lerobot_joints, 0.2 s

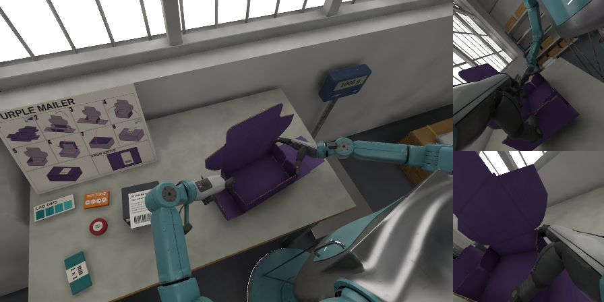R joints 15 43 -45 97 104 -12 17, 437 -99 65, 2 95 -30, 99 -7 -16, 96, tips 17 -37 106, 21 129 107, 4 131 108. L joints 34 37 -27 89 98 -81 -71, 435 167 123, -2 -34 -94, 5 94 -34, 27, tips 15 -18 107, 16 -77 108, 6 -43 74. Torso joints 350. Base. Camera 194 362 881, 40 -34 -85, -58 -81 5
{"right_j1.pos": 14.7, "right_j2.pos": 42.9, "right_j3.pos": -44.8, "right_j4.pos": 97.4, "right_j5.pos": 104.3, "right_j6.pos": -11.7, "right_j7.pos": 16.7, "right_grip.pos": 100, "right_thumb_x.pos": 17.4, "right_thumb_y.pos": -36.8, "right_thumb_z.pos": 106.0, "right_index_x.pos": 21.1, "right_index_y.pos": 128.9, "right_index_z.pos": 107.2, "right_middle_x.pos": 3.9, "right_middle_y.pos": 130.9, "right_middle_z.pos": 108.4, "left_j1.pos": 33.5, "left_j2.pos": 37.0, "left_j3.pos": -26.8, "left_j4.pos": 89.4, "left_j5.pos": 98.2, "left_j6.pos": -80.8, "left_j7.pos": -71.4, "left_grip.pos": 29, "left_thumb_x.pos": 15.5, "left_thumb_y.pos": -17.8, "left_thumb_z.pos": 106.6, "left_index_x.pos": 16.3, "left_index_y.pos": -77.3, "left_index_z.pos": 107.8, "left_middle_x.pos": 6.5, "left_middle_y.pos": -43.3, "left_middle_z.pos": 74.1, "t1.pos": 349.8, "forward.pos": 0.0, "left.pos": 0.0, "turn_left.pos": 0.0}

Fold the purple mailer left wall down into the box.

{"right_j1.pos": 12.3, "right_j2.pos": 40.1, "right_j3.pos": -41.5, "right_j4.pos": 96.3, "right_j5.pos": 105.9, "right_j6.pos": -13.6, "right_j7.pos": 10.2, "right_grip.pos": 100, "right_thumb_x.pos": -0.9, "right_thumb_y.pos": -32.0, "right_thumb_z.pos": 107.6, "right_index_x.pos": 21.4, "right_index_y.pos": 125.2, "right_index_z.pos": 109.8, "right_middle_x.pos": 3.9, "right_middle_y.pos": 130.9, "right_middle_z.pos": 108.5, "left_j1.pos": 36.5, "left_j2.pos": 34.1, "left_j3.pos": -31.0, "left_j4.pos": 93.3, "left_j5.pos": 95.3, "left_j6.pos": -77.5, "left_j7.pos": -64.2, "left_grip.pos": 29, "left_thumb_x.pos": 14.9, "left_thumb_y.pos": -17.9, "left_thumb_z.pos": 106.8, "left_index_x.pos": 15.9, "left_index_y.pos": -76.7, "left_index_z.pos": 107.5, "left_middle_x.pos": 6.4, "left_middle_y.pos": -43.3, "left_middle_z.pos": 73.9, "t1.pos": 348.9, "forward.pos": 0.1, "left.pos": 0.0, "turn_left.pos": 0.0}
